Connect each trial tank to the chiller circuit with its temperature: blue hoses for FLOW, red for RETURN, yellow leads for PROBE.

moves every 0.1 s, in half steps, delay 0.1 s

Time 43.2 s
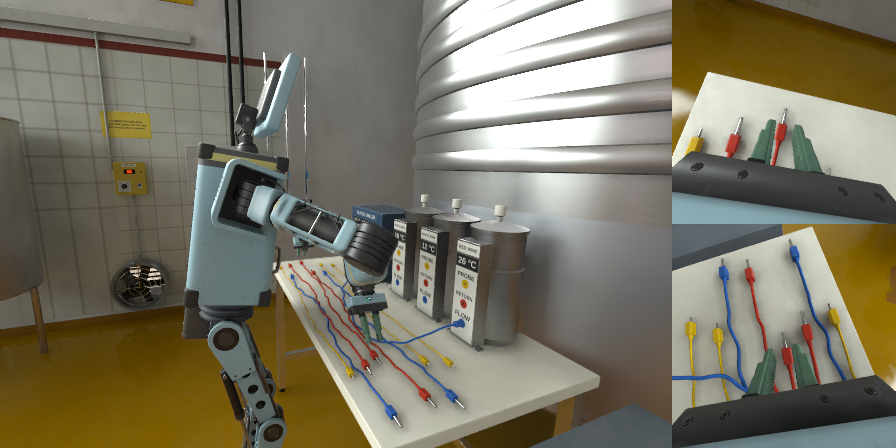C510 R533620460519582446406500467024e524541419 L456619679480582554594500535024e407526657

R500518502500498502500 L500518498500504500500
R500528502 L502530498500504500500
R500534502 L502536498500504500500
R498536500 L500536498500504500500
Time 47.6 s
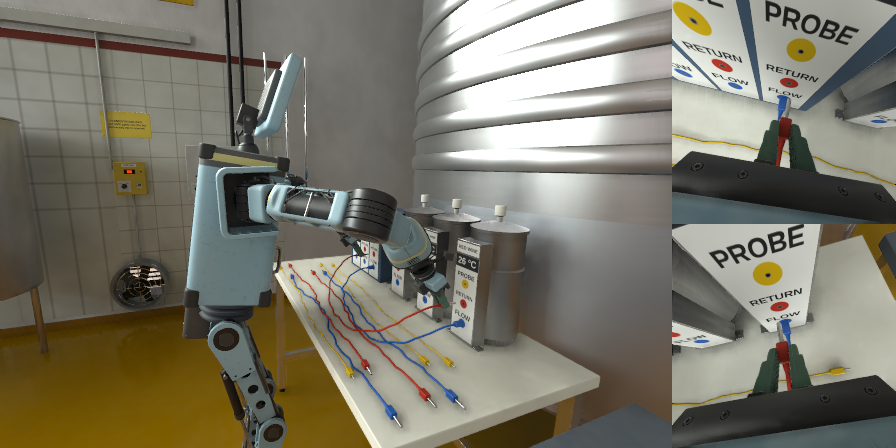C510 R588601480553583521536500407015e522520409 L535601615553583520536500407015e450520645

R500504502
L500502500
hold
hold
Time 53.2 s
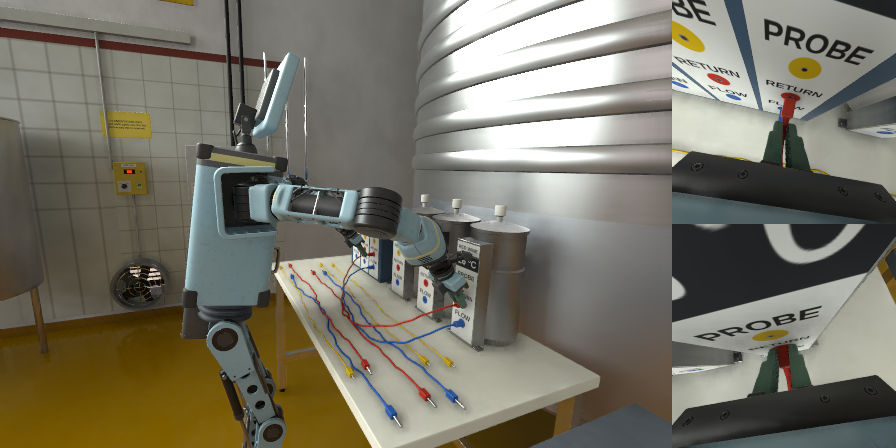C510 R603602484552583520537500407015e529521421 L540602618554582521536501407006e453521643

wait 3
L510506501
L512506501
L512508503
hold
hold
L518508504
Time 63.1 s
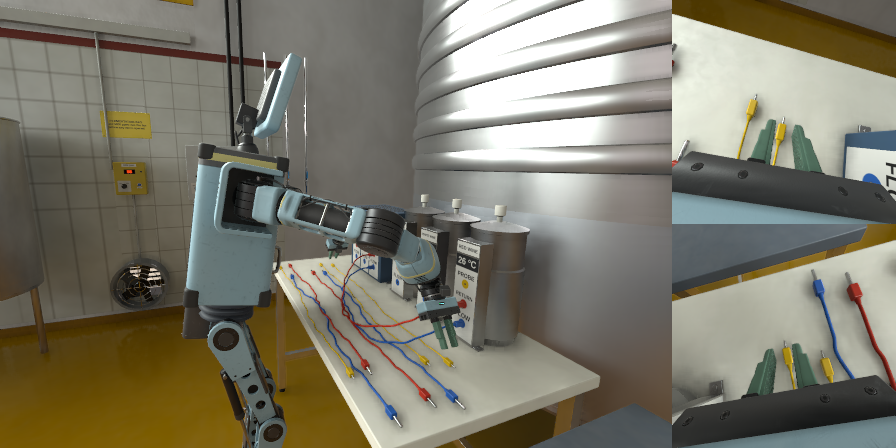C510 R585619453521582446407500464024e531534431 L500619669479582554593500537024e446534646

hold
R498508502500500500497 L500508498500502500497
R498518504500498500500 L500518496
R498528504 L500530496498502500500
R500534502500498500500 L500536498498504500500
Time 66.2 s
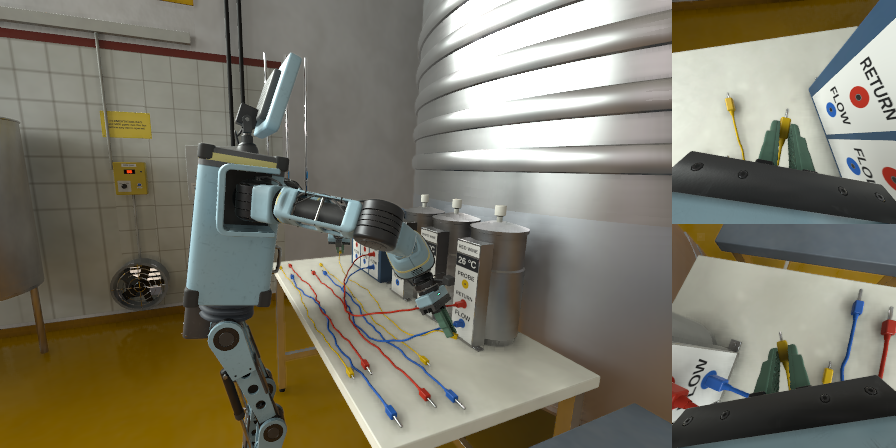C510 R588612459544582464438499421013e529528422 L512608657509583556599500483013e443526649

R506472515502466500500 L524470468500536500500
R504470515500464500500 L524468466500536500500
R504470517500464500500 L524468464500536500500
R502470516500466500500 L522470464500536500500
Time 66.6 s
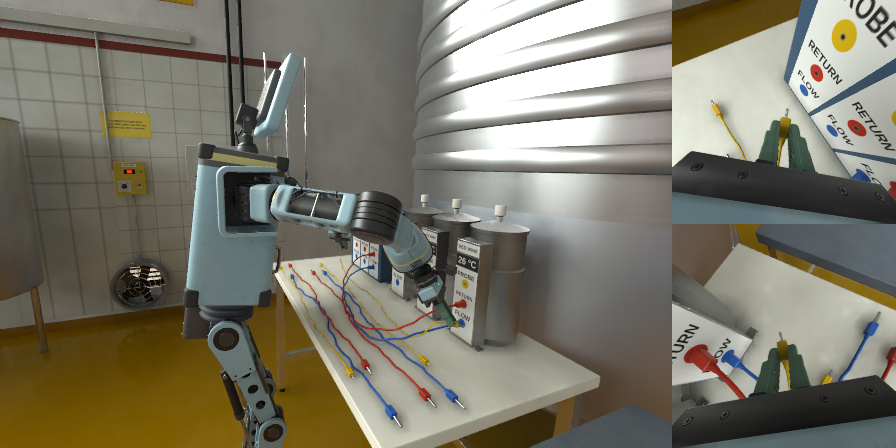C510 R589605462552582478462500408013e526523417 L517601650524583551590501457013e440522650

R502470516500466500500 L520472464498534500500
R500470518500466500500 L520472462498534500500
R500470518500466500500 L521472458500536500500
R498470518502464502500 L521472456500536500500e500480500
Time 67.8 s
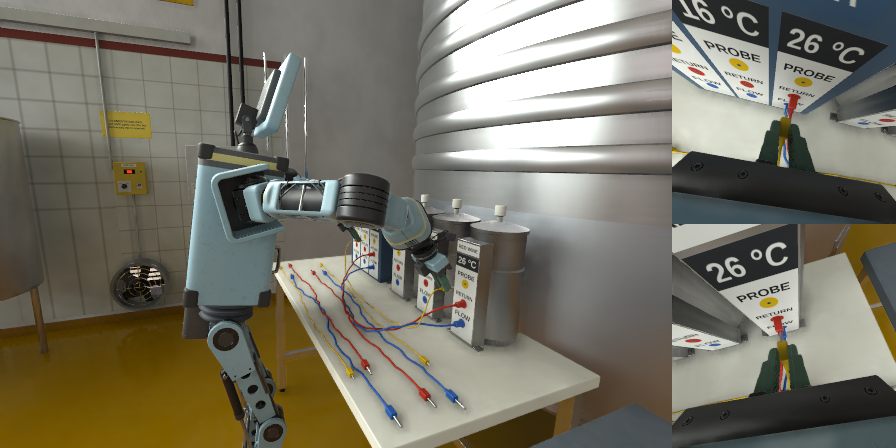C510 R587584477552583519535500406013e519513405 L532584617551584520537500407013e443512649

R514504516 L523506492
R508506505500500498500 L510504503
R502502502 Le504494496
hold
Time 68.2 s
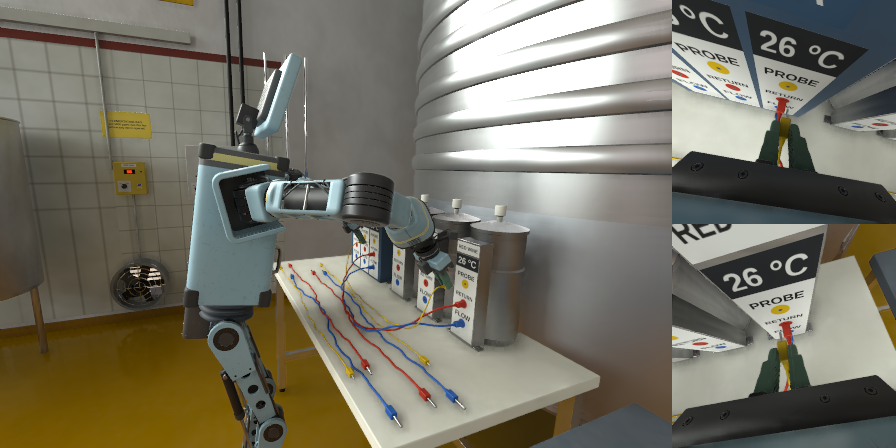C510 R590585480552583521536500407013e521513408 L537585615551584520537500407013e449513646

R502500500
L500502500
hold
hold
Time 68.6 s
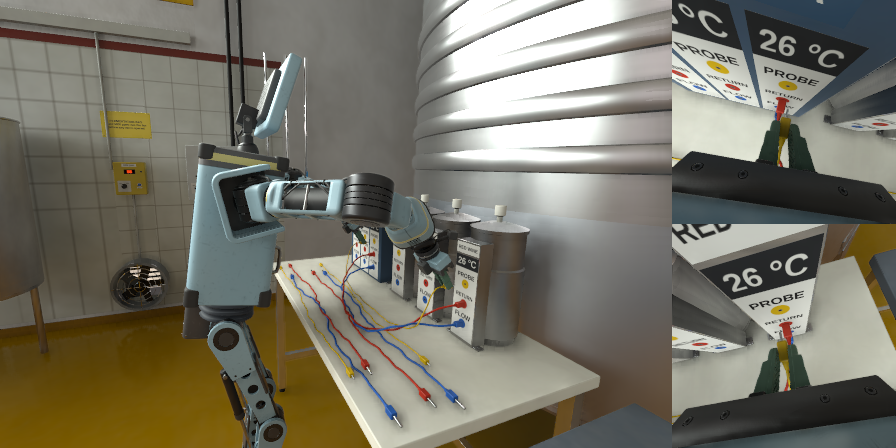C510 R590585480552583521536500407013e521513408 L537585615551584520537500407013e449512645

R516498500 L513500509502500500500
R534500502 L526500519
R534502504498502502500 L526502519
R526500505 L523502515
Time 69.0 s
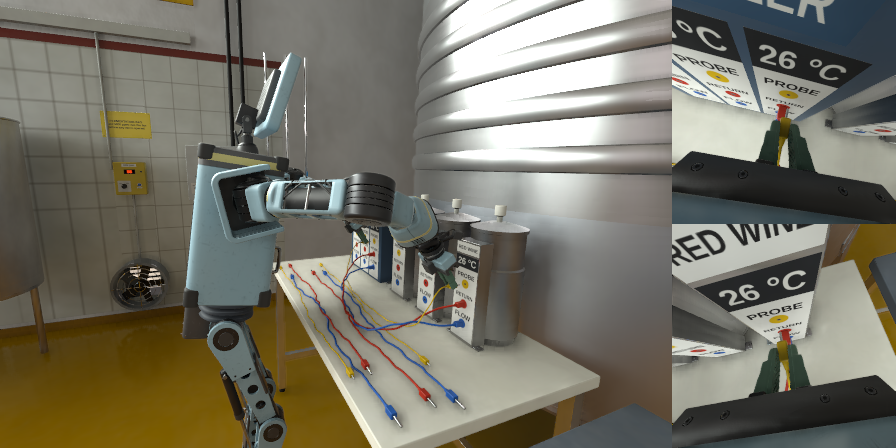C510 R594585481552583520536500407013e522513410 L540585618551584521537500407013e450512645

R518498504 L517500508
R513500506 L511498505
R511500505 L511498505
R512500503 L513500506
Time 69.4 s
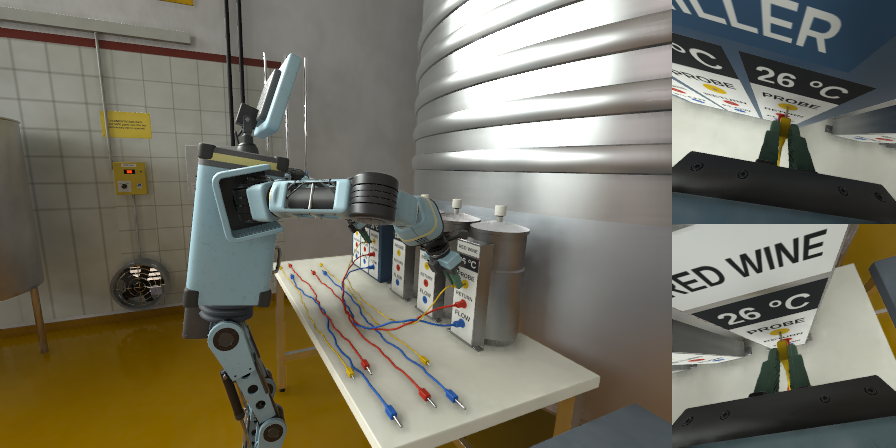C510 R598585482552583519536499407013e525513413 L544585620551583521537501407013e452513643

R514500504 L512502503
R512502503500500498500 L512502503
R510502503
hold
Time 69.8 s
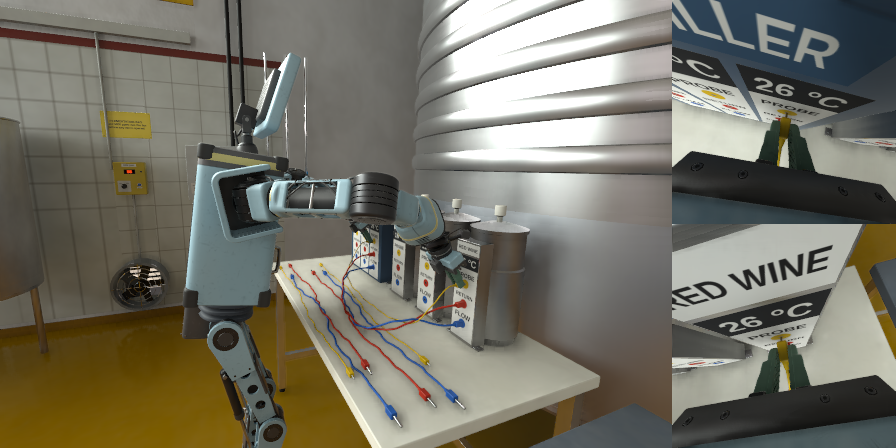C510 R600585482552583520536499407013e525513415 L546585620551583521537501407013e453513643

hold
R510500503 L508500503500502498500
R515500506500500498500 L513500506
R519500508 L517500506500500496500
R523500509502500496500 L523500509
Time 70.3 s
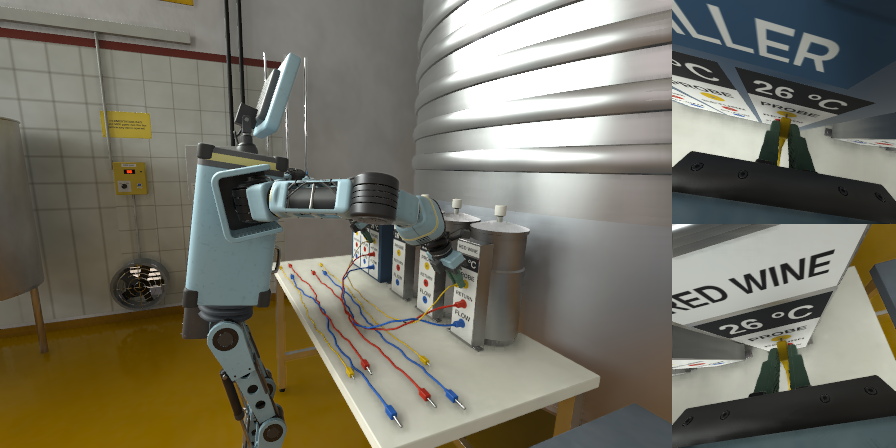C510 R600585483552583519536499407013e526513416 L546585621551583520536500407013e454513642

R527500509 L527500509
R529500511 L527500509502500496500
R533500512503500494500 L531500511
R535500514 L535500512
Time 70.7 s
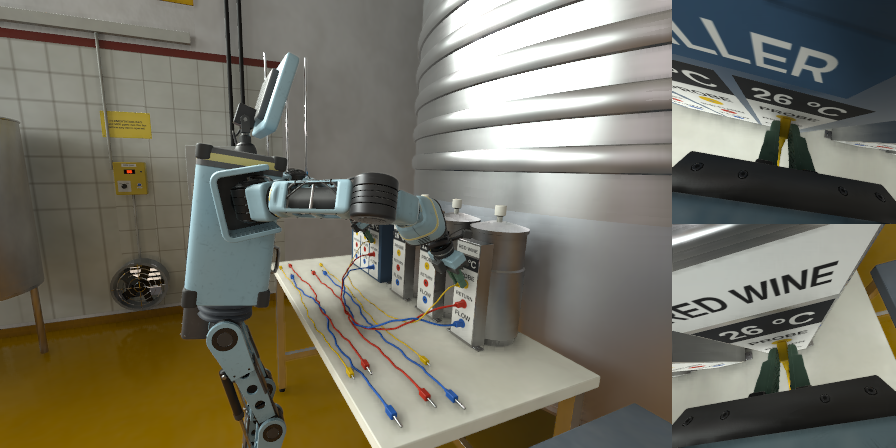C510 R601585483552583519536500407013e527513417 L547585621552583521537501407013e455513642

R531500511
L523502509500500496500
hold
hold
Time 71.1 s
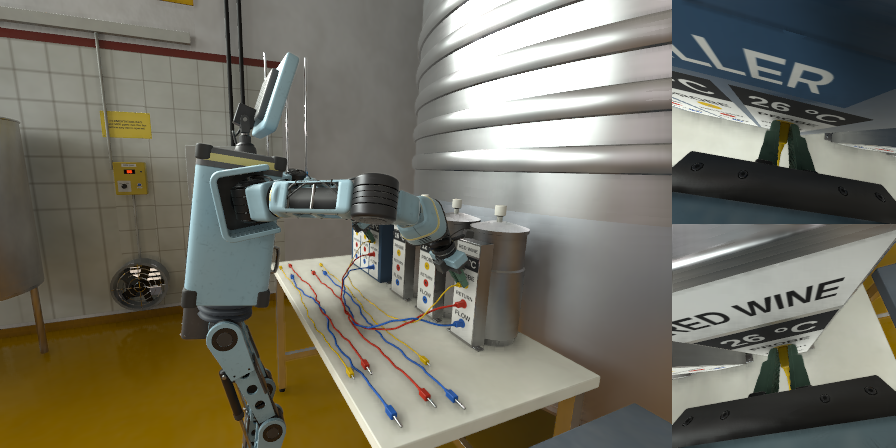C510 R603585484552583520536500407013e527513418 L549585622552583521536501407013e456514641

R519500506e502494504 L517500506
R512500503500502498500 L512500503500500498500
R506500503 L504500500
R500500500500500500500 L498500500500500500500
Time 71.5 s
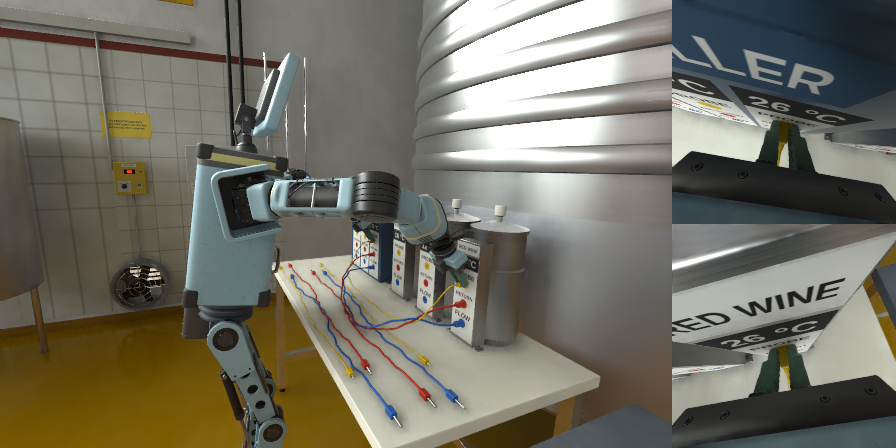C510 R603585484552583520536499407013e527512418 L549585622552583521536501407013e455513642

R498500500 L496500498
R496500498 L494500497
hold
L494498497498500502500
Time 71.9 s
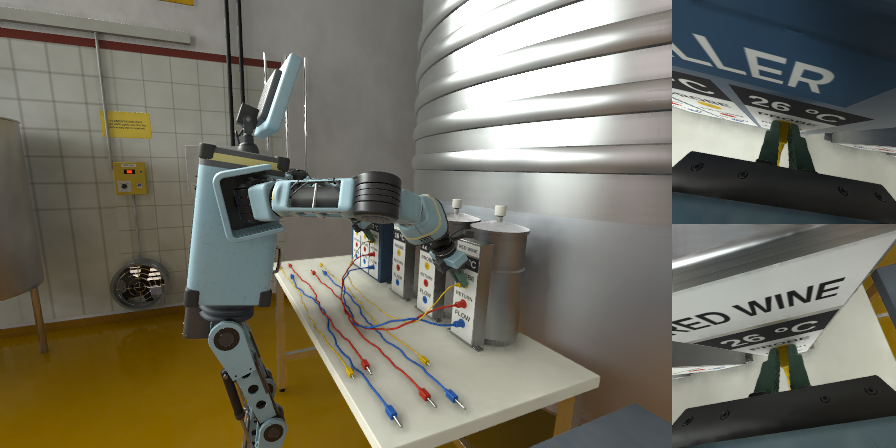C510 R603585484553583520536499407013e527512417 L549585622552583521536501407013e454513642

hold
hold
R494500497500500502511 L494500497500500502511
hold
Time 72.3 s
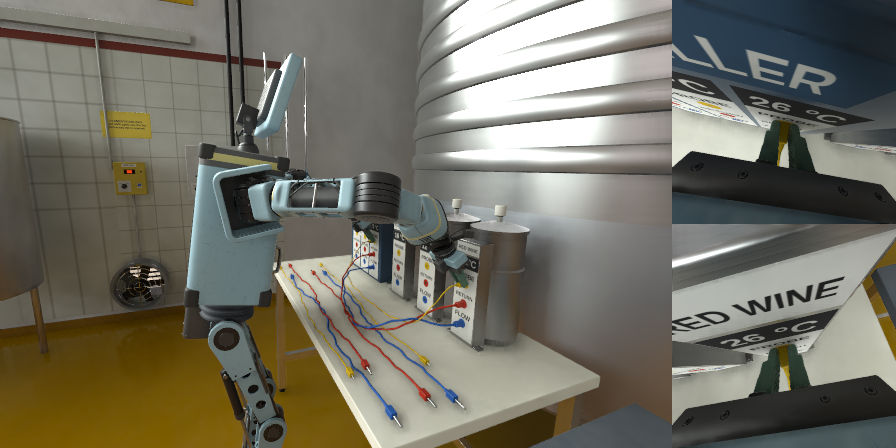C510 R603585484553583520536499407013e526512417 L549585622552583520536500407015e454513642

L496498498
hold
R500498500 L498498500
R488484497 L488484497
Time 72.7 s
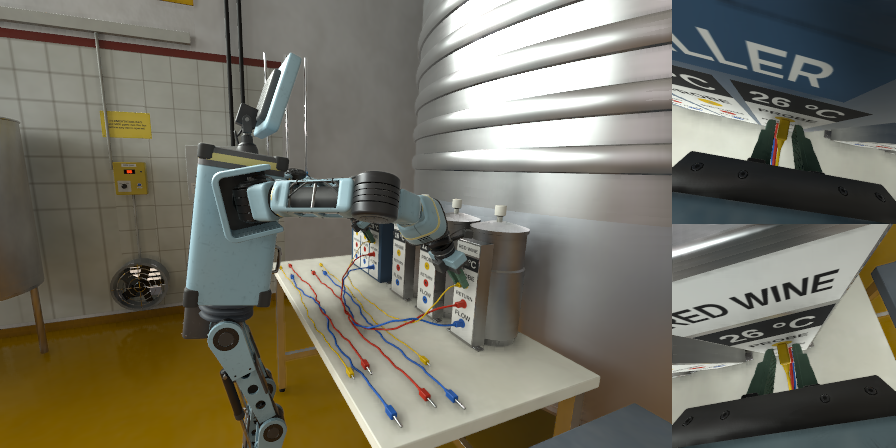C510 R602585483552583520536500407024e526512417 L548585621551583520536500407024e454513642

R475470487500502500500 L477468493500496500500
R465470468500514500500 L460458496500486498500
R461482449500526500500 L448462500500474500500
R468502442500532500500 L443478508500468500500
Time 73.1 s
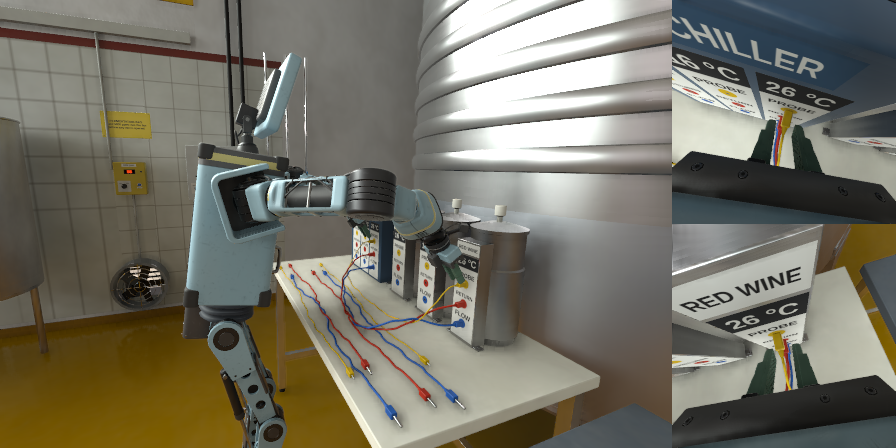C510 R596579478553583516529500404024e523510411 L541578620550583524543500410024e451510644

R478516443500536500500 L444496514500464500500e483488508
R482524448498536500500 L448512516502464500500
R485524450498536500500 L452518519502464500500
R487528452500536500500 L454524517500464500500
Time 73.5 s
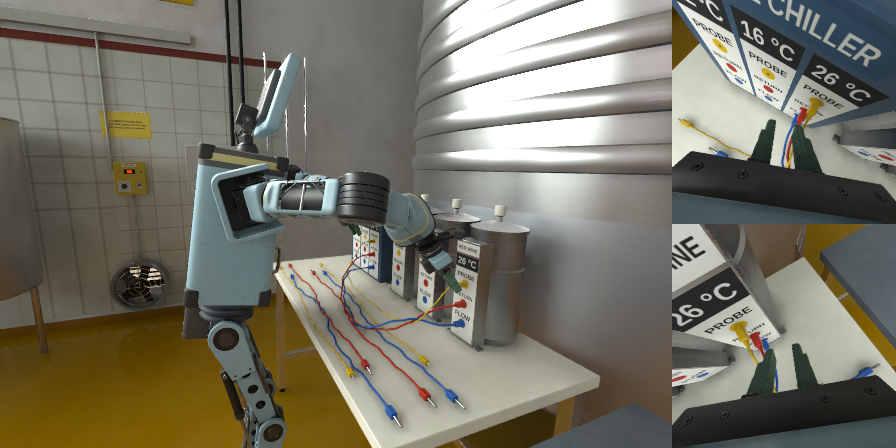C510 R591583466556583501503499400024e519512405 L529578623542583537565500424024e447508646

R487528452500536500500 L456524517500464500500
R487526454500536500500 L458526516500464502500
R487526456500536500500e502504502 L460528516500466502500
R487528456500536500500 L460530514500466500500
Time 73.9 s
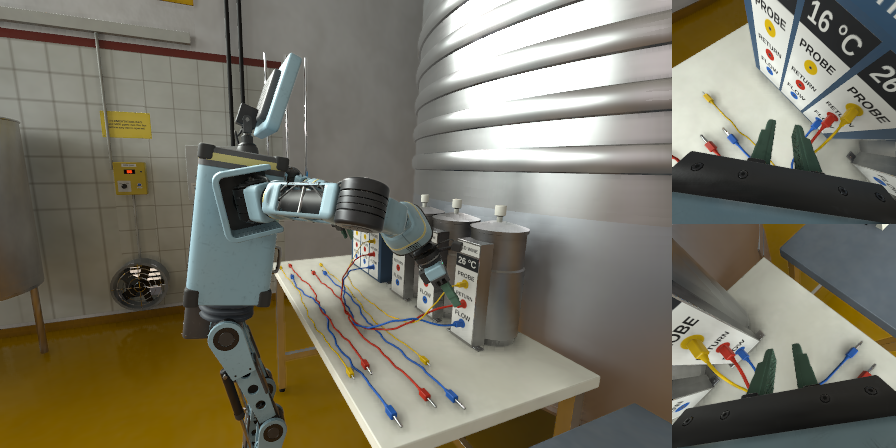C510 R588589456555583486475500403024e518515403 L520583627530583547584500445024e446511647

R488526458498536500500 L460530514502464500500
R487526456498536500500 L462530514502464500500
R486526458500534500500 L464532512500464500500
R487528456500536500500 L464532512500464500500
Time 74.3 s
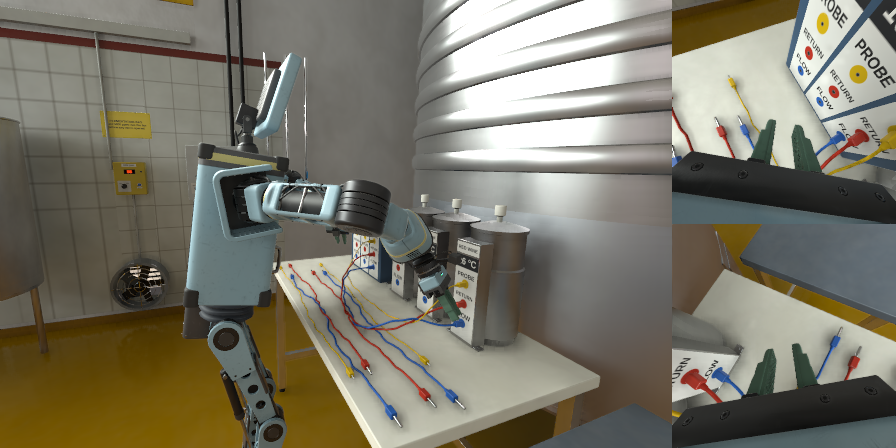C510 R586595446549582471450499414024e518516404 L511590630517582554595500470024e447515647

R485530456500536500500 L462534512500466500500
R484530458500536500500 L462536512500466500500
R485530456500536500500 L462536512500464500500
R483530456500534500500 L465540508500464500500
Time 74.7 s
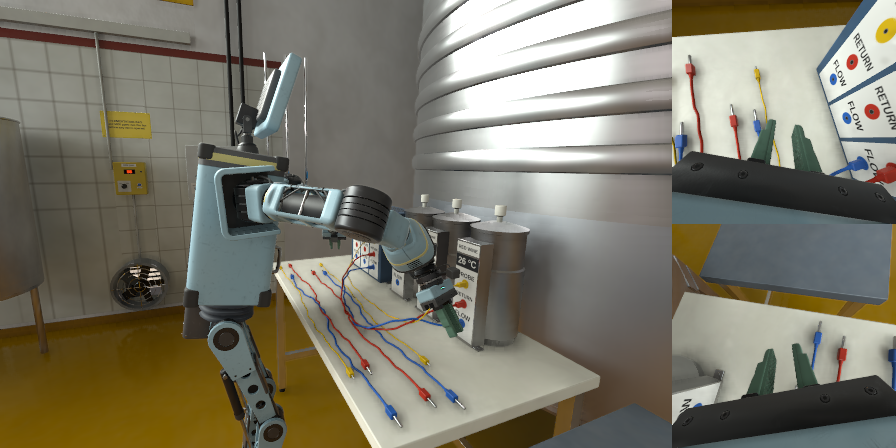C510 R582601436539582459428500431024e519519404 L503597633502582557600500497024e447519647

R481534454498536500500 L465542508502464500500
R481538454500536500500 L465548508502464500500
R481540454500534500500 L467552506500466500500e505526494
R483546456500526500500 L473558505500474500500
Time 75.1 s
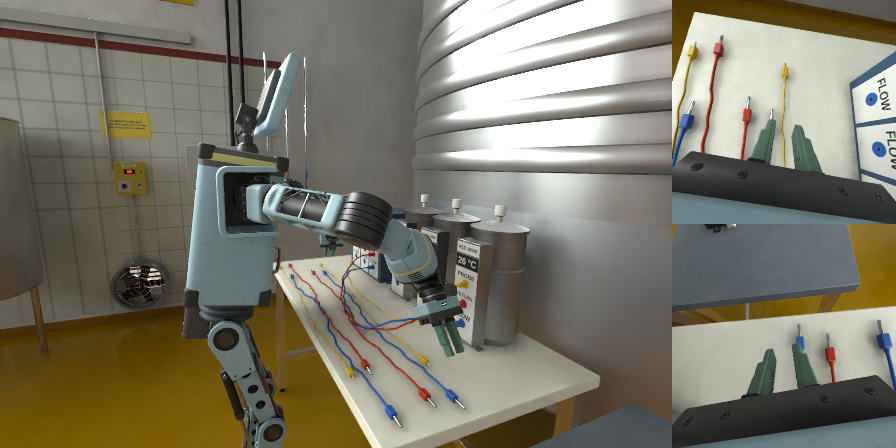C510 R578609426527582450412500453024e519523405 L495608635486582556597500524024e448526646

R484550462500518500500 L479558504500482500500
R490540477 L488544503
R497522492500502500500 L496524502
R498510500e505498507 L500512500500500500500
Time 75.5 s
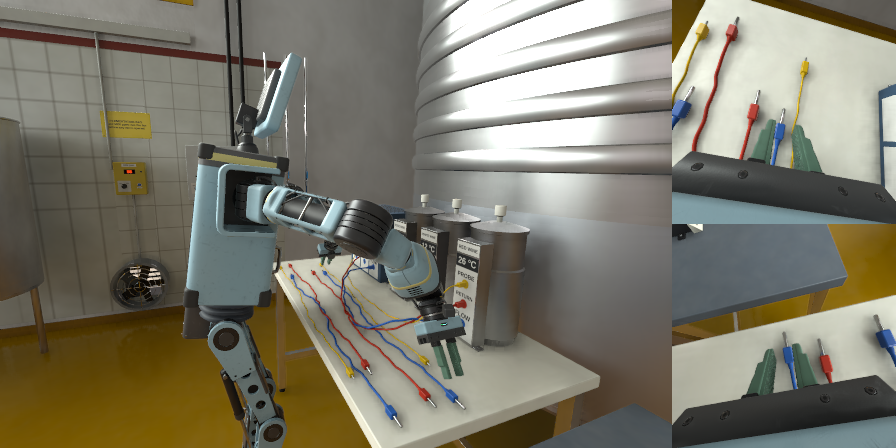C510 R576618419521582447407500463024e519527405 L491618636480582554594500535024e449532645

R500504500 L500506500
R502500500
hold
hold
R498510502 L500508498
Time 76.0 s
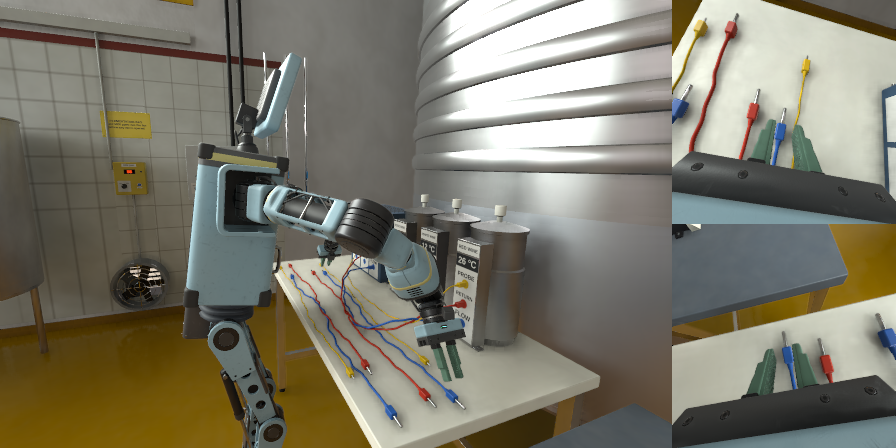C510 R576619419521582447407500463024e519526406 L491619636480582554594500535024e449533644

R498520502 L500518496
R500528502498498500500 L501530494500502500500
R502534502 L500536496
R500536500 L500538498
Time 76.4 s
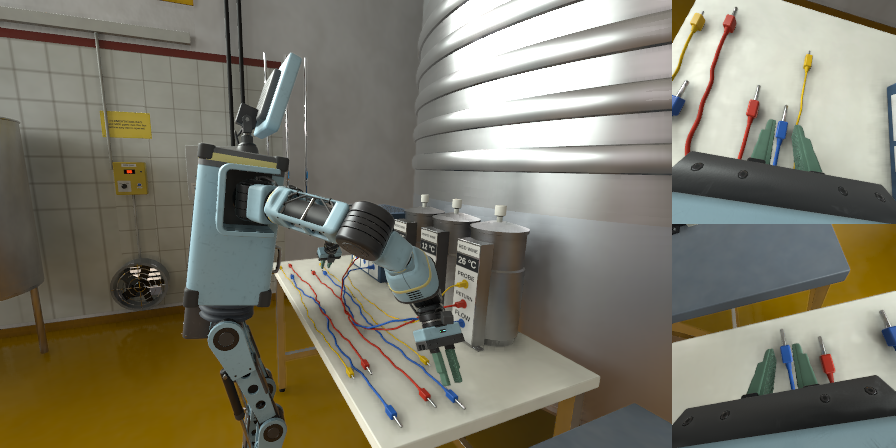C510 R575623419521582447407500463024e520528408 L491623635480582554594500535024e450535643

R500532500 L500534500
R500522502 L500524500
R500512500 L500514500
R500506500
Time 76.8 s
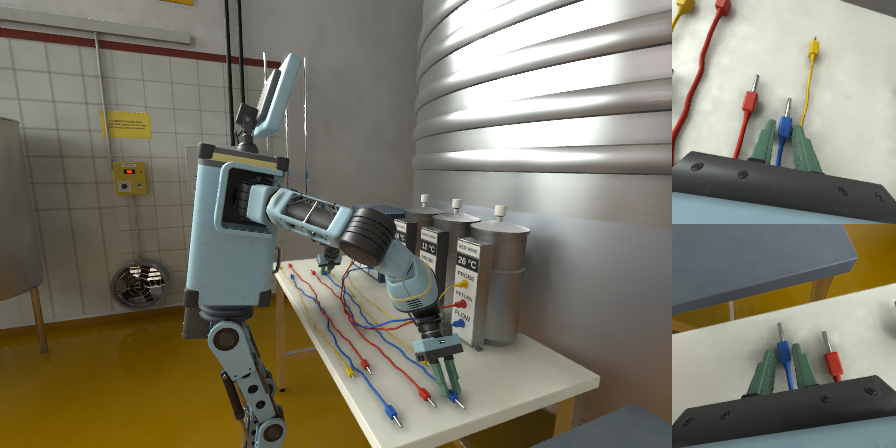C510 R575630420521582446407500463024e522532411 L491630635480582554594500534024e451539641

hold
hold
R500500500500500500476 L500500500500500500476
hold
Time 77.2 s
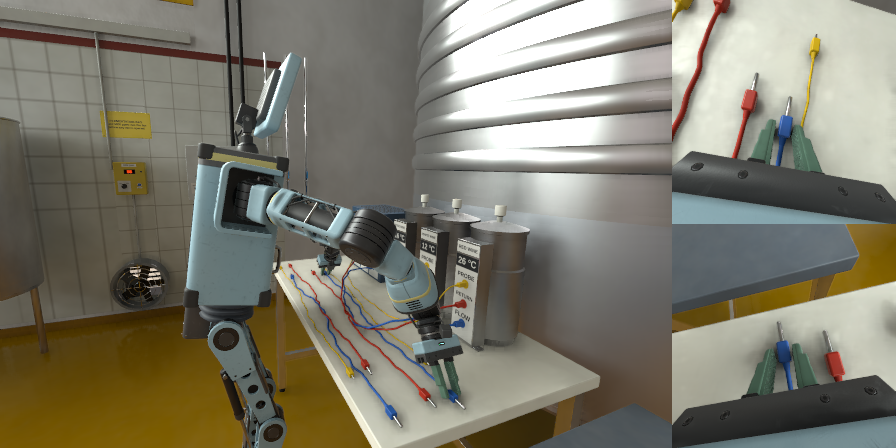C510 R575631420521582446407500462024e522532411 L491631634480582554594500534024e451539641

R500498500
hold
hold
hold
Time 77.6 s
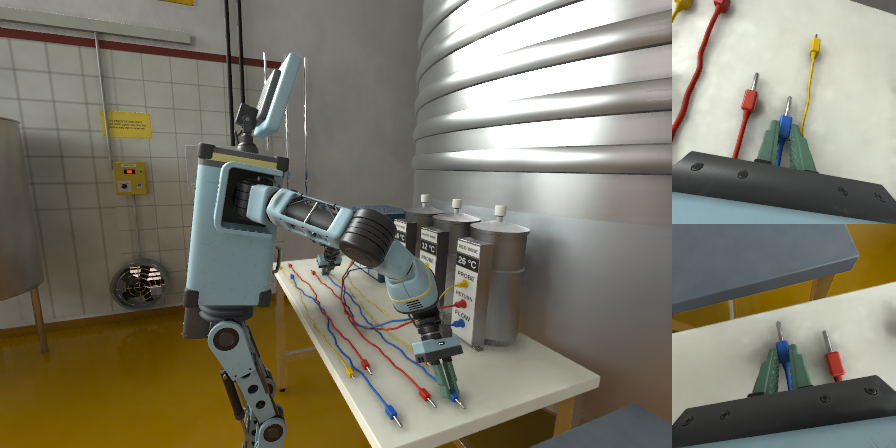C510 R575630420521582446407500462015e522532411 L491631634480582554594500534015e451539641

R500480502 L502486500500502500500
R502458504500498500500 L504468502500506500500
R505430513502490500500 L508456505500516500500
R506412523500480500500 L509454507500526502500
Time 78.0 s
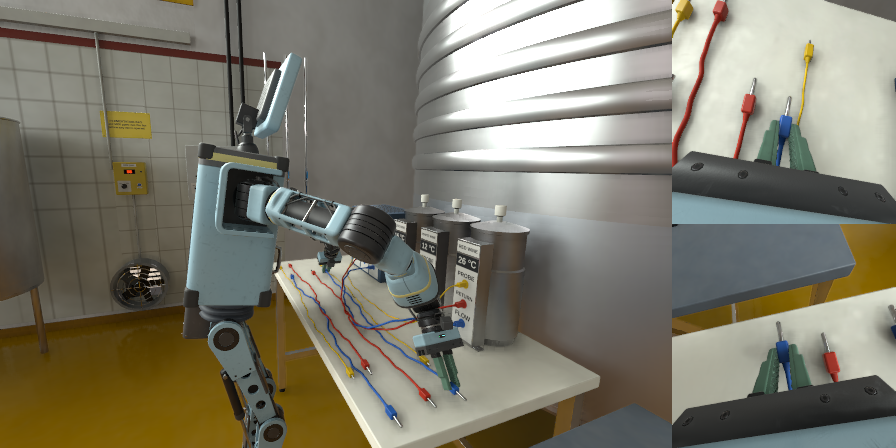C510 R576624420522582447408500461015e521530409 L492626635483582555595500531015e451537642

R508406533500474500500 L513454509500530500500
R511408543500470502500e486460480 L515458512500530500500
R512412552500466502500e491462487 L517462512500530500500
R512418560500466500500 L519464512500530500500
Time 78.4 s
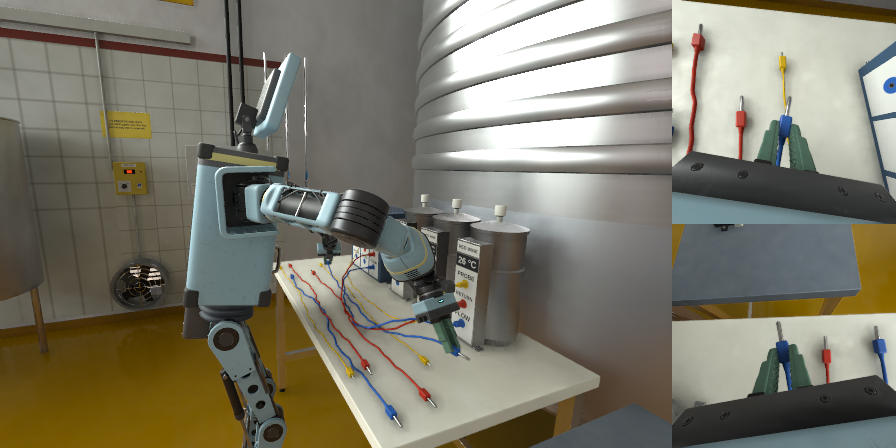C510 R578603429533582453418500442015e517521402 L495616637495582557600500509015e447530646

R509426563500466500500 L517468512500530502500
R509426569500464500500 L521464514500530500500e481468512
R506436573500464502500 L521468514500530500500
R506444577500464502500 L519472514500530500500
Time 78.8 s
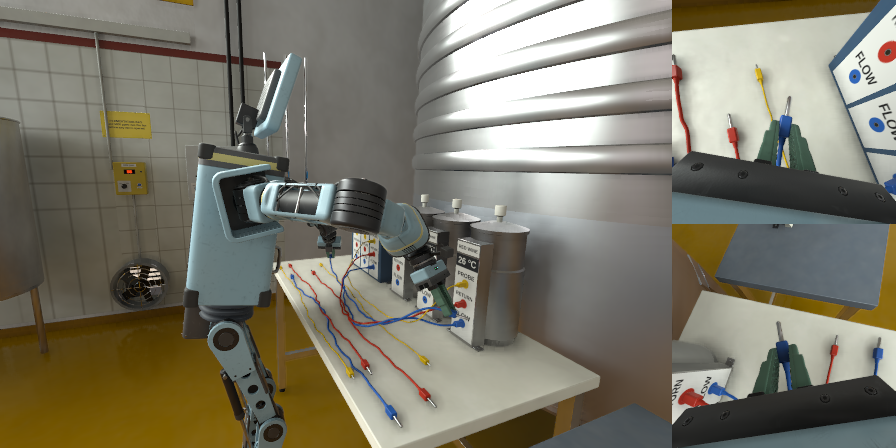C510 R580586443544582464437500422015e516515401 L499609640508582557599500485015e443524649

R503452579500464500500 L518472516498530500500
R499456582502464500500 L518472516498530500500
R497464586502466500500e519478528 L520472516500532500500
R494472590500466500500e522478535 L520474516500532500500
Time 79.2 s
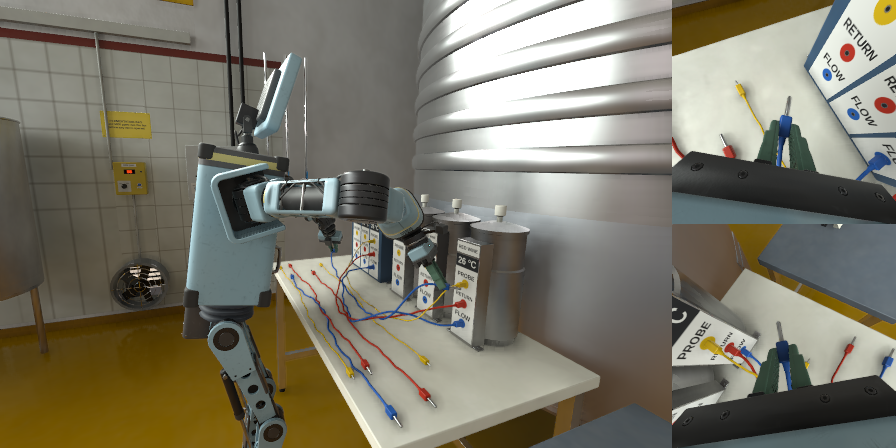C510 R580576461552582477460499408015e519511405 L503603643521583552593500463015e437519651

R492482594500464500500e522484537 L520476518500530500500
R490492595502464502500e524488541 L520476520500530500500
R486506595502464502500 L519482524500530500500
R484516595502464500500 L519486526500530500500
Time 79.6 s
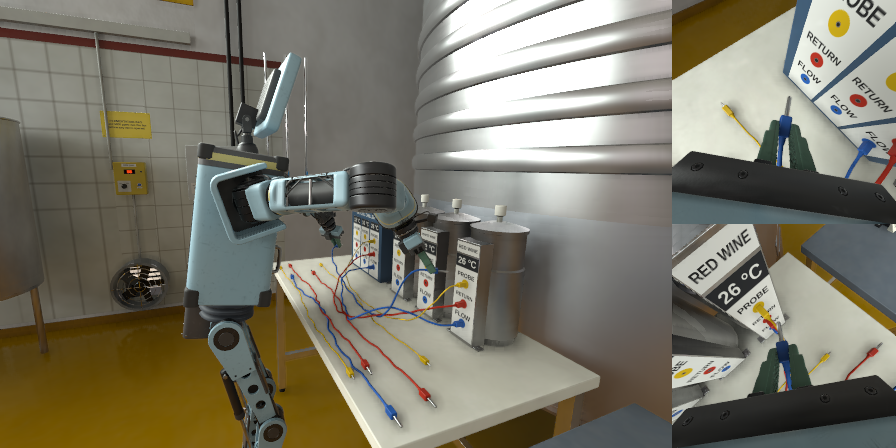C510 R577573482555583492486499401015e524507414 L508598647532583546581501442015e430516653

R482526595502464500500 L517490528500530500500
R478540592500464500500 L515498532500530500500e465510508
R478554586500466500500 L511512529500530500500
R479564578500468500500 L507526527500530500500
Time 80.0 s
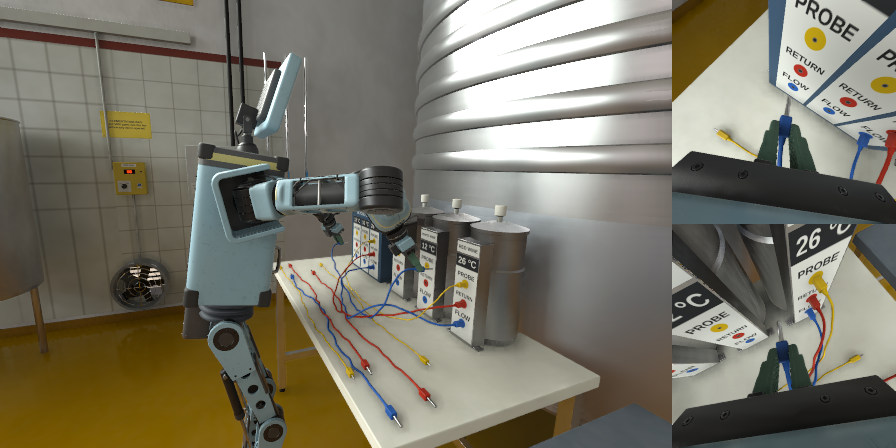C510 R573580503555583507514499401015e530509424 L511596654542583537566501425015e423516655

R484574569502470500500 L506534523500532500500
R487582561502474500500e515538550 L506538517500532500500
R493588549500484500500 L507544513500530500500e494524501
R500590540500494500500 L509550511498528500500
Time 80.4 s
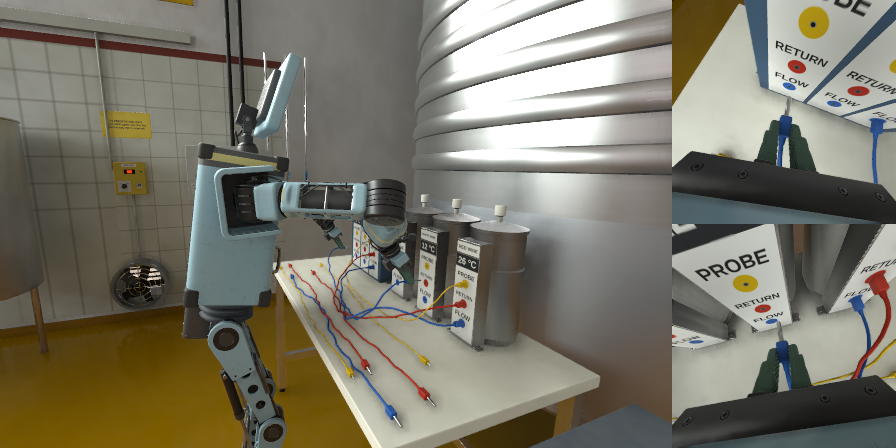C510 R569597518553583519534500406015e534517436 L513604658550583526546501411015e420519656

R505588529 L511560513498516500500
R512570521 L519554514
R509552511 L515542508
R506530503 L510522505
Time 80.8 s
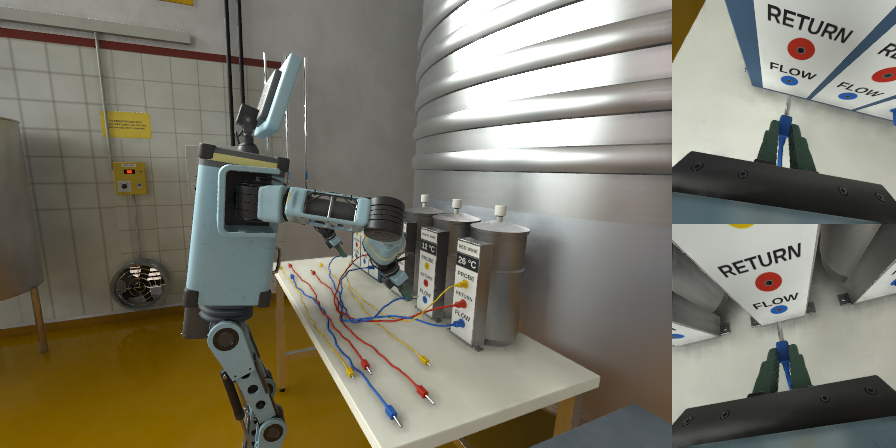C510 R571616524552583520536500407015e535530447 L516617661552583520537500407015e425526655

R504510500 L504508502
hold
R500502500
hold
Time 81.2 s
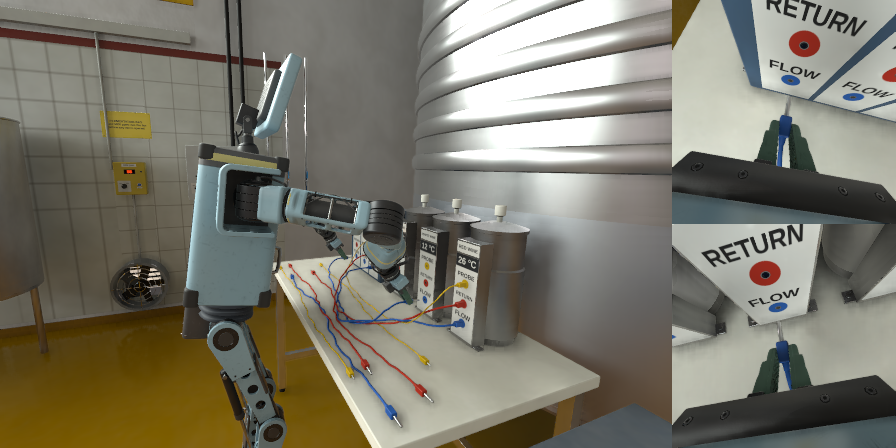C510 R571617524552583520536500407015e535531447 L517618661552583520537500407015e426526654

hold
hold
L500500500
L502500502
R508500499500498498500 L509500507
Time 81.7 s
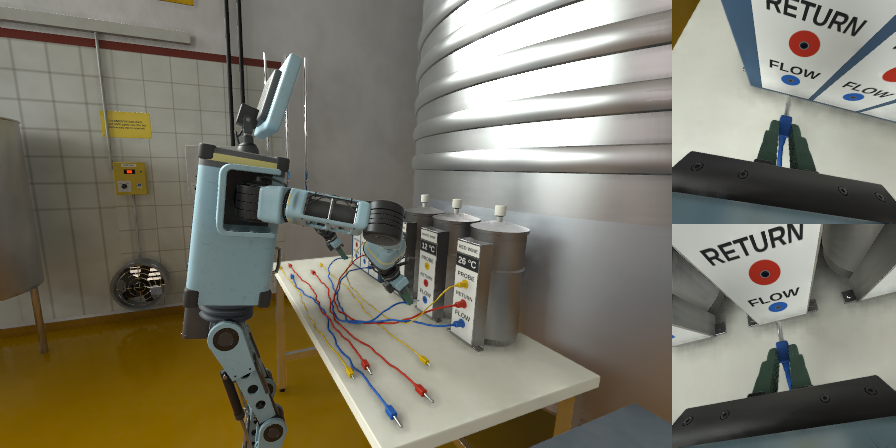C510 R571618524552583520536500407015e535531447 L517618661552583520537500407015e426526654

R518500500 L517500512502502500500
R520500500 L519498512
R518498504502500498500 L517498510
R515498506 L515498508
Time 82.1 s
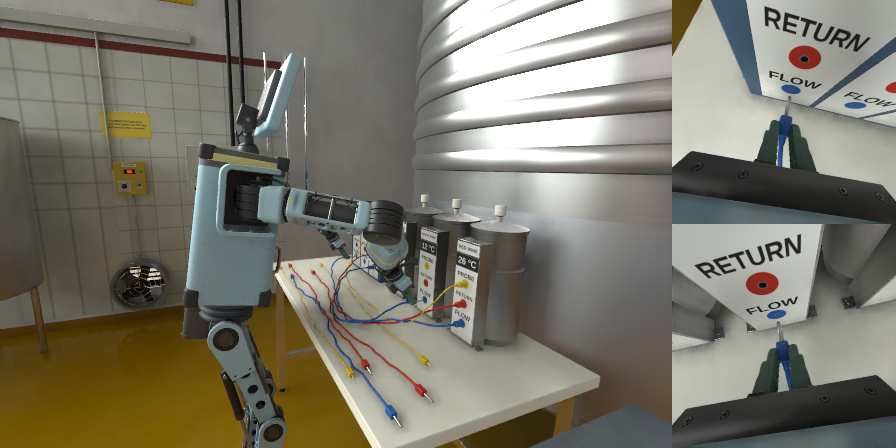C510 R575618524553583520536500407015e535531448 L520618663552583521536500407015e429526654

R513500506 L513500506
R513500506 L513500506
R515500506 L513500506
R513500506 L511500505e507506495
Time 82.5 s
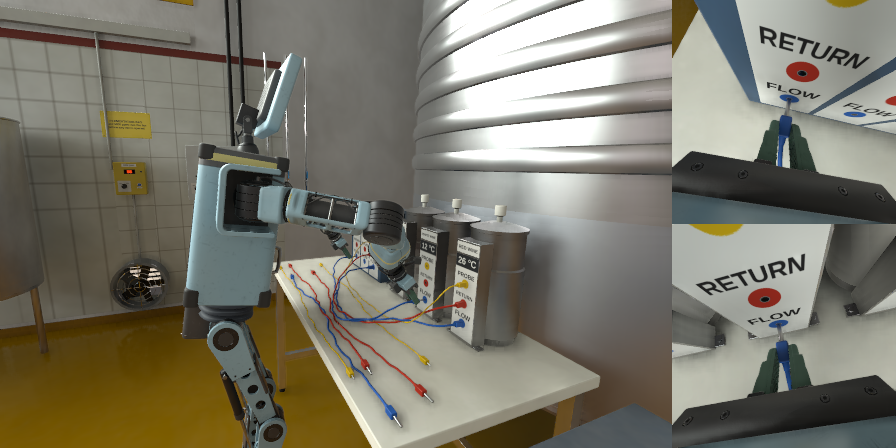C510 R578618525553582521537500407015e535531449 L523618665552583521536500407015e432526653

R510500503 L510500505e502510496
hold
hold
hold
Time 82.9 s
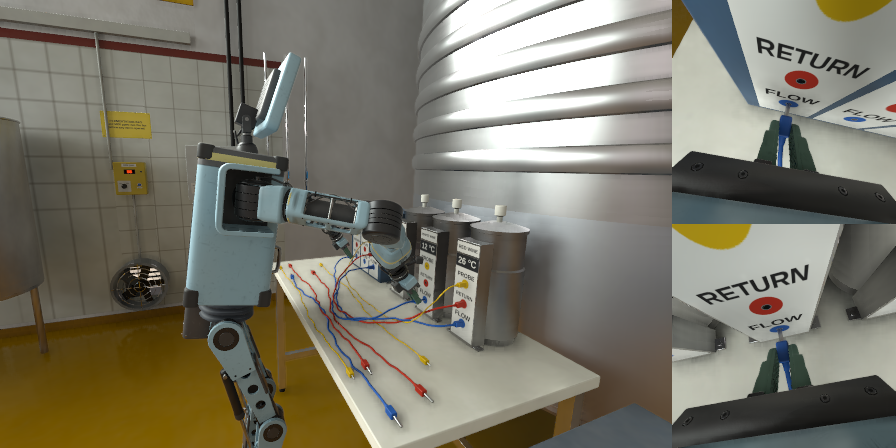C510 R579618526553582521537500407015e535531450 L525618665552583521536500407015e433528652

R508500503 L508500503
R513500506 L513500506
R519500506 L519500506
R521500508500500498500 L523500509500500498500
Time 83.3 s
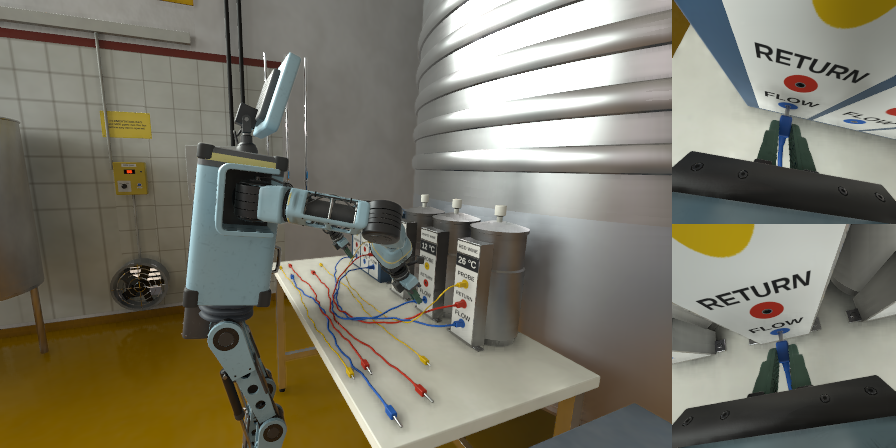C510 R581618526553582521537500407015e535531451 L526618666552583521536501407015e434528652

R523500509500500496500 L523500509500500496500
R529500511 L529500511
R533500512502500496500 L535500512
R531500511 L535500512502500496500
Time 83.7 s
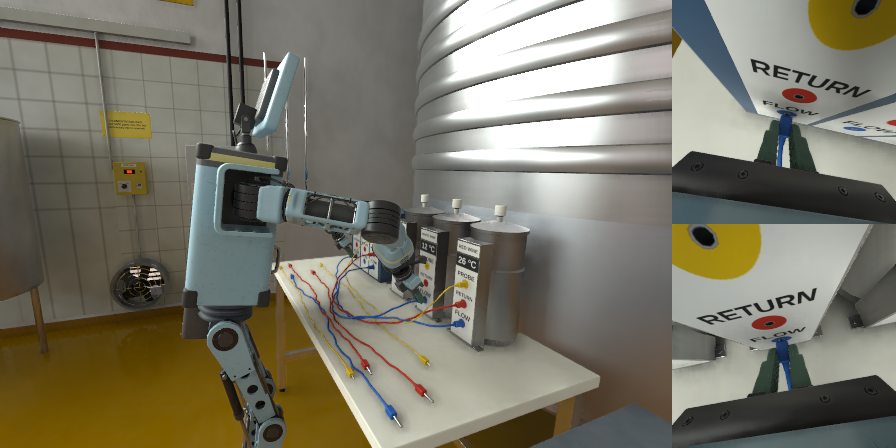C510 R583618527553582521537500407015e535532453 L529618667552583521536500407015e437528651

R531500511 L531500509
R537500514 L537500512501500494500
hold
hold
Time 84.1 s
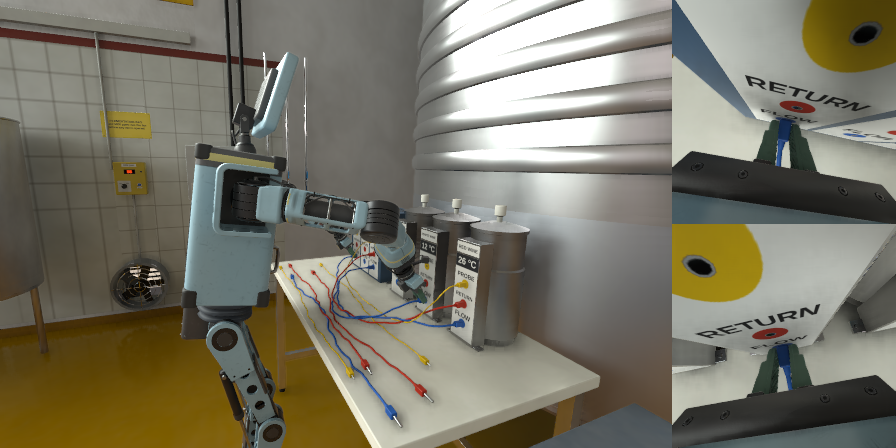C510 R585618528553582521537500407016e535532455 L531618668552583520536501407016e440529649

hold
hold
hold
R519500506 L518500504
R514500504500500496500 L512500503500500498500
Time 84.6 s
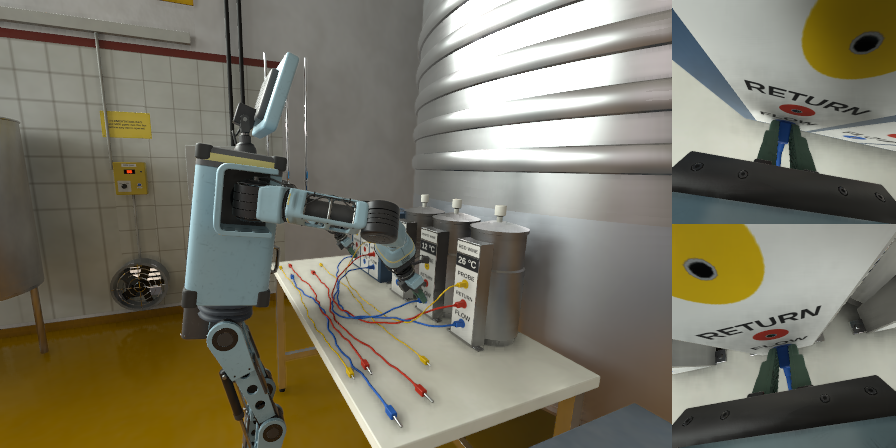C510 R585618528553582521537500407015e535532455 L531618668552583521536501407015e440529649

R506500503500500498500 L504500500
R500500500 L498500498
R498500500500500500500 L496498498500500500500
R496500498 L494498497
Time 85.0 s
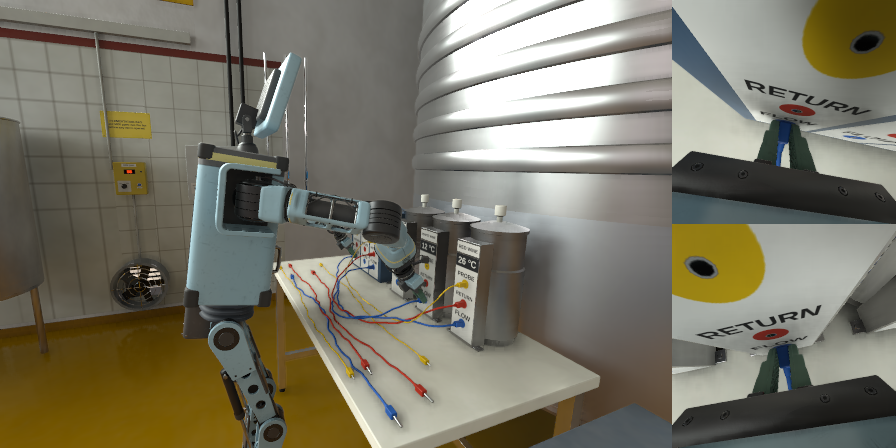C510 R585618528553582521537500407015e535532453 L531618668553582521536500407015e439528650

hold
hold
R494500497500500502510 L494498497500500500510
R494500497500500502509 L494498497500500502509
hold
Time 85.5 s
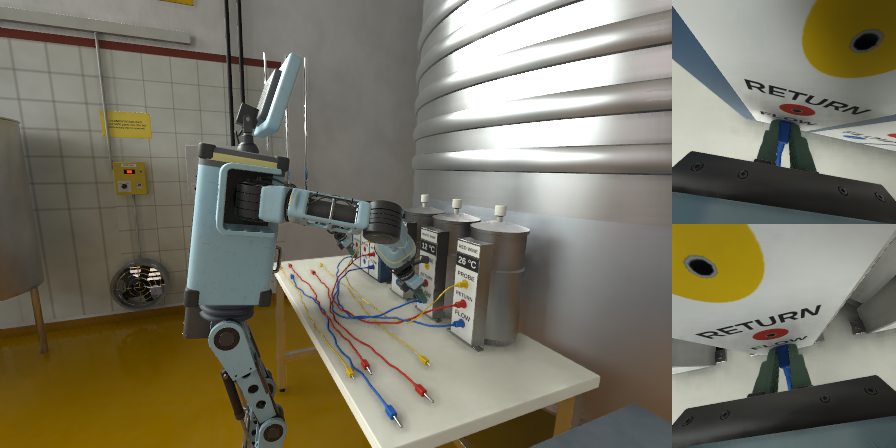C510 R585618528553582521537500407018e535532453 L531618668553583521536500407021e438528650

hold
R496490498 L496494498
R485474494 L487478494
R472456479500504498500 L475462489500492498500
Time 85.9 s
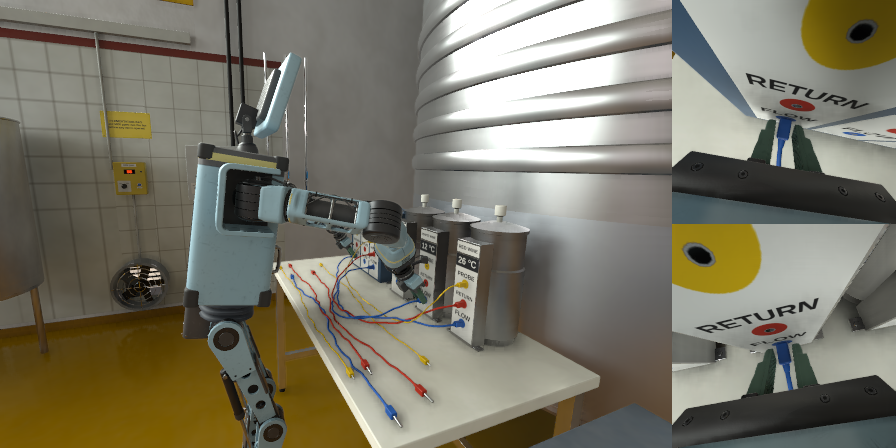C510 R584616527553582521537500407024e535530451 L529617667552583521536501407024e436527651

R460442459500512500500e501458454 L465456486500480500500
R456438441500520500500 L461458486500472500500
R460446427500530500500 L464464484500468500500
R467456420500534500500 L464470482500468500500
